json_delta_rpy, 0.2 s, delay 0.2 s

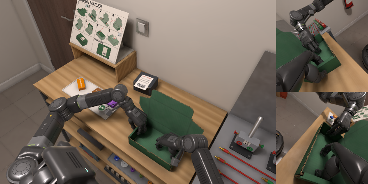R 545 -86 837, 1 0 -100, 6 100 0, 52, tips 15 13 124, 24 80 125, 6 80 125, -10 40 66, -21 39 60. L 537 78 860, -3 -8 -100, -6 100 -8, 5, tips 16 -34 123, 23 -54 125, 6 -55 124, -10 -44 55, -22 -42 50. Base. Camera 142 -248 1686, 53 44 -73, 63 -77 0

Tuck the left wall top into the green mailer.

{"right": {"position": {"x": -0.4, "y": -0.1, "z": 0.2}, "grip": 0.39}, "left": {"position": {"x": -0.1, "y": -0.1, "z": -2.5}, "grip": 0.00, "thumb": {"thumb_x": 0.0, "thumb_y": 1.2, "thumb_z": 0.7}}}
